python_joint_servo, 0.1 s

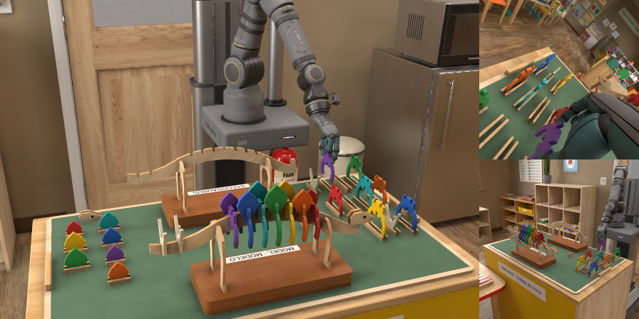R joints -28 9 -8 133 -73 12 90, 441 110 122, 0 0 -100, 100 -2 0, 27, tips 13 12 104, 13 67 105, 5 37 56. Torso joints 498. Base. Camera 1583 -530 653, -87 30 -39, 32 95 0
arm.servo_j([-0.484, 0.153, -0.144, 2.321, -1.277, 0.203, 1.577])
arm.gripper.move(0.027)
arm.move_thumb(0.013, 0.012, 0.104)
arm.move_index(0.013, 0.067, 0.105)
arm.move_middle(0.005, 0.037, 0.056)
torso.move(0.498)
base.move(0.000, 0.000, 0.000)

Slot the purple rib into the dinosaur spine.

arm.servo_j([-0.169, 0.082, 0.018, 2.205, -0.503, 0.250, 0.650])
arm.gripper.move(0.012)
arm.move_thumb(0.013, 0.017, 0.104)
arm.move_index(0.013, 0.061, 0.105)
arm.move_middle(0.005, 0.037, 0.057)
